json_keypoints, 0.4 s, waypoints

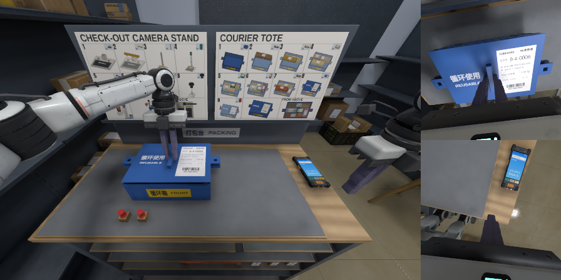R 378 -383 166, 0 0 -100, 10 -99 0, 0. L 526 144 140, -22 0 -98, 0 -100 0, 15. Base. Head 0 38. Camera 157 0 506, 79 0 -62, 0 -100 0
{"right": {"points": [378.3, -382.5, 285.7, 377.5, -372.6, 165.7, 379.5, -392.5, 165.7]}, "left": {"points": [552.1, 143.9, 257.2, 526.3, 126.1, 140.0, 526.2, 161.5, 140.0]}, "base": [0.0, 0.0, 0.000], "head": [0.001, 0.665]}

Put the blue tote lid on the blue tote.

{"right": {"points": [378.0, -382.0, 286.1, 377.2, -372.1, 166.1, 379.2, -392.0, 166.1]}, "left": {"points": [552.2, 143.8, 246.8, 527.7, 115.3, 129.4, 526.9, 171.8, 129.4]}, "base": [-0.3, 0.0, 0.000], "head": [-0.005, 0.666]}
